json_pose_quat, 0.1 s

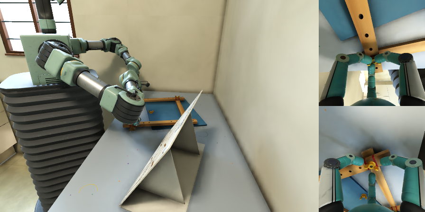R 340 -210 31, 1 0 -100, -31 95 0, 42, tips 0 -29 133, 25 14 132, -25 15 132. L 459 112 29, 0 0 -100, -6 -100 0, 10, tips 0 15 131, 8 -4 130, -12 -8 132. Base. Camera 131 -1026 500, 38 83 -41, 91 -40 1
{"right": {"position": [0.340, -0.210, 0.031], "rotation": [0.003, -0.158, 0.987, -0.002], "gripper": 0.042, "thumb": [0.000, -0.029, 0.133], "index": [0.025, 0.014, 0.132], "middle": [-0.025, 0.015, 0.132]}, "left": {"position": [0.459, 0.112, 0.029], "rotation": [0.002, -1.000, 0.030, -0.002], "gripper": 0.010, "thumb": [0.000, 0.015, 0.131], "index": [0.008, -0.004, 0.130], "middle": [-0.012, -0.008, 0.132]}, "base": [0.000, 0.000, 0.000]}

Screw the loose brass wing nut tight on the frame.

{"right": {"position": [0.339, -0.211, 0.031], "rotation": [0.002, -0.461, 0.887, 0.000], "index": [0.026, 0.015, 0.132], "middle": [-0.025, 0.015, 0.133]}, "left": {"position": [0.459, 0.112, 0.028], "rotation": [0.001, -1.000, 0.028, -0.002], "gripper": 0.000, "thumb": [0.001, 0.007, 0.126], "index": [-0.001, -0.008, 0.125], "middle": [-0.002, 0.008, 0.121]}, "base": [0.000, 0.000, 0.001]}
